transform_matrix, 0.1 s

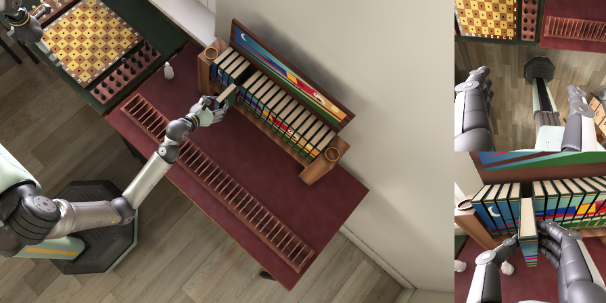R 767 -300 305, 91 -3 -41, -3 -100 2, 20, tips 0 -21 144, 23 16 147, 0 16 146, -23 16 147. L 435 190 507, 0 0 -100, 0 -100 0, 126, tips 0 76 145, 23 -74 147, 0 -74 147, -23 -74 147. Base. Camera 300 -662 1552, 26 16 -95, 67 -74 6
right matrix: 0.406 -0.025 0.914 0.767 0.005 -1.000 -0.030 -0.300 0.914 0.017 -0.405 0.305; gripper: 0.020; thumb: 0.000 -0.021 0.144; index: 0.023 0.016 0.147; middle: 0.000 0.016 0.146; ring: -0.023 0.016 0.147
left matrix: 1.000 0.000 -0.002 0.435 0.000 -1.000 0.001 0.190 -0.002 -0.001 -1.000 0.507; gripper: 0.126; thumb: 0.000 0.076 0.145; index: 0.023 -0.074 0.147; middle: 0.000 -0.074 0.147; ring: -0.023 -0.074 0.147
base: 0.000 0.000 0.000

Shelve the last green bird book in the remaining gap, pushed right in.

right matrix: 0.402 -0.026 0.915 0.772 0.005 -1.000 -0.030 -0.300 0.916 0.017 -0.402 0.306; gripper: 0.005; thumb: 0.000 0.004 0.133; index: 0.023 0.001 0.142; middle: 0.000 0.005 0.142; ring: -0.023 0.003 0.142
left matrix: 1.000 0.000 -0.002 0.434 0.000 -1.000 0.001 0.190 -0.002 -0.001 -1.000 0.507
